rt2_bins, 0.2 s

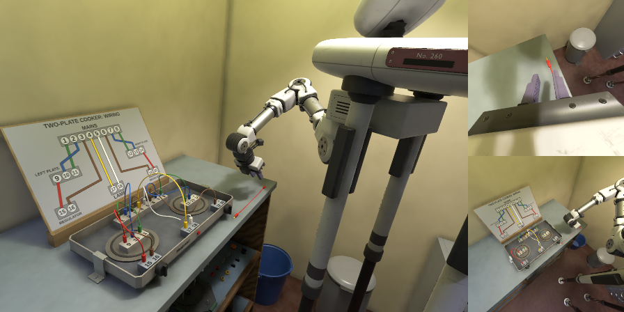R 559 42 78, 17 -64 -75, -94 -33 6, 26. Base. Camera -227 710 539, 77 -53 -35, -54 -84 9

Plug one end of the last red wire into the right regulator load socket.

0 127 115 113 122 116 124 194 128 128 128
